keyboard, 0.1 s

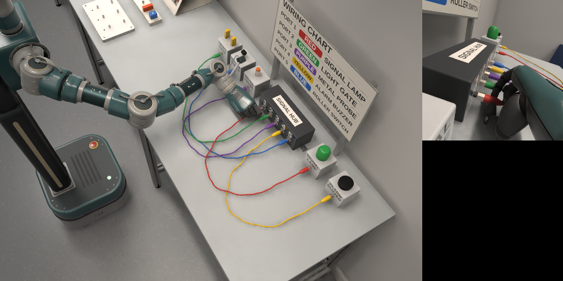R 172 1275 888, 53 84 -11, 42 -37 -83, 2, tips 18 35 106, 19 58 107, 7 45 63, -10 43 56, -22 42 51. Base. Camera 1300, 0 86 52, 100 0 0

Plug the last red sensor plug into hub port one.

> d2 w1 x1 thumb 0 3 -2 index 0 -3 -2
